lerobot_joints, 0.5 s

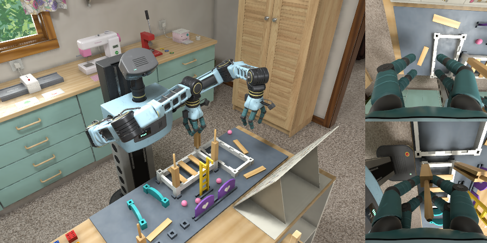R joints 122 1 -82 87 -60 98 -88, 329 90 178, 3 0 -100, 100 -3 3, 15, tips 19 -15 130, 19 15 131, -19 7 131, -19 -3 131. L joints 133 49 -111 81 -64 107 -57, 485 297 201, 0 0 -100, 3 -100 0, 39, tips 19 28 131, 19 -27 131, -19 -27 131, -19 27 131. Torso joints 445. Base. Camera 1069 -591 923, -63 53 -57, 66 75 -4
{"right_j1.pos": 121.9, "right_j2.pos": 0.7, "right_j3.pos": -82.4, "right_j4.pos": 87.4, "right_j5.pos": -60.2, "right_j6.pos": 97.9, "right_j7.pos": -87.6, "right_grip.pos": 13, "right_thumb_x.pos": 18.6, "right_thumb_y.pos": -15.5, "right_thumb_z.pos": 130.0, "right_index_x.pos": 18.6, "right_index_y.pos": 15.4, "right_index_z.pos": 130.8, "right_middle_x.pos": -18.6, "right_middle_y.pos": 6.8, "right_middle_z.pos": 130.6, "right_ring_x.pos": -18.6, "right_ring_y.pos": -3.0, "right_ring_z.pos": 130.8, "left_j1.pos": 133.3, "left_j2.pos": 48.6, "left_j3.pos": -110.6, "left_j4.pos": 81.4, "left_j5.pos": -64.5, "left_j6.pos": 106.7, "left_j7.pos": -56.9, "left_grip.pos": 35, "left_thumb_x.pos": 18.6, "left_thumb_y.pos": 27.6, "left_thumb_z.pos": 131.5, "left_index_x.pos": 18.6, "left_index_y.pos": -27.5, "left_index_z.pos": 131.2, "left_middle_x.pos": -18.6, "left_middle_y.pos": -27.3, "left_middle_z.pos": 130.9, "left_ring_x.pos": -18.6, "left_ring_y.pos": 27.1, "left_ring_z.pos": 131.4, "t1.pos": 444.7, "forward.pos": 0.0, "left.pos": 0.0, "turn_left.pos": 0.0}

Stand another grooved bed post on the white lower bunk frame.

{"right_j1.pos": 120.8, "right_j2.pos": 1.2, "right_j3.pos": -83.2, "right_j4.pos": 89.3, "right_j5.pos": -61.2, "right_j6.pos": 96.5, "right_j7.pos": -86.8, "right_grip.pos": 0, "right_thumb_x.pos": 18.5, "right_thumb_y.pos": 3.3, "right_thumb_z.pos": 121.2, "right_index_x.pos": 18.6, "right_index_y.pos": -15.0, "right_index_z.pos": 113.9, "right_middle_x.pos": -18.6, "right_middle_y.pos": -21.7, "right_middle_z.pos": 112.0, "right_ring_x.pos": -18.6, "right_ring_y.pos": 26.2, "right_ring_z.pos": 110.1, "left_j1.pos": 133.3, "left_j2.pos": 48.6, "left_j3.pos": -110.6, "left_j4.pos": 81.4, "left_j5.pos": -64.5, "left_j6.pos": 106.7, "left_j7.pos": -56.9, "left_grip.pos": 35, "left_thumb_x.pos": 18.5, "left_thumb_y.pos": 27.4, "left_thumb_z.pos": 130.8, "left_index_x.pos": 18.6, "left_index_y.pos": -28.3, "left_index_z.pos": 131.4, "left_middle_x.pos": -18.6, "left_middle_y.pos": -28.1, "left_middle_z.pos": 131.2, "left_ring_x.pos": -18.6, "left_ring_y.pos": 27.0, "left_ring_z.pos": 131.5, "t1.pos": 444.7, "forward.pos": 0.2, "left.pos": 0.0, "turn_left.pos": 0.0}
